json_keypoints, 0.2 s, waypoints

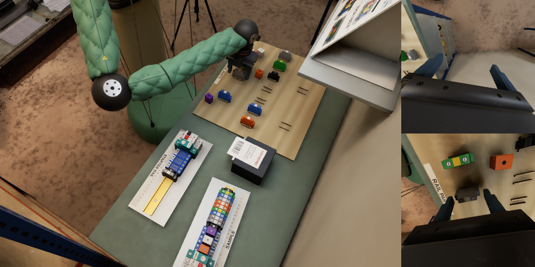R 577 37 46, 0 0 -100, 95 32 0, 69. L 498 548 253, 0 0 -100, 0 100 0, 110. Base. Camera 1075 -625 953, -37 34 -86, 67 74 0
{"right": {"points": [576.4, 37.4, 166.0, 534.6, 22.7, 46.0, 618.6, 51.3, 46.0]}, "left": {"points": [498.4, 548.1, 373.2, 497.8, 612.7, 253.0, 498.4, 482.7, 253.5]}, "base": [0.0, 0.0, 0.000]}

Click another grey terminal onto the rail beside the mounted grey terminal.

{"right": {"points": [575.8, 38.2, 158.6, 534.2, 23.6, 38.5, 618.2, 52.2, 38.8]}, "left": {"points": [498.4, 548.3, 373.1, 497.8, 612.9, 253.0, 498.4, 482.9, 253.3]}}
